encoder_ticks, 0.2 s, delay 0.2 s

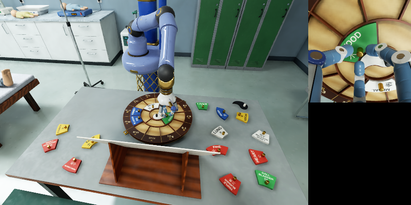R joints -61 64 -39 76 46 56 94, 497 363 49, -2 3 -100, 13 -99 -3, 24, tips 0 -20 147, 17 10 147, -18 10 147. Torso joints 577. Base. Camera 1088 535 659, -70 -29 -65, -35 93 -3
1353,2773,1604,2907,2568,2688,3121,24,0,-20,147,17,10,147,-18,10,147,577,0,0,2048

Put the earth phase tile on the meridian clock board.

1346,2740,1590,2909,2547,2719,3133,30,0,-23,147,20,12,147,-19,11,147,577,0,0,2048
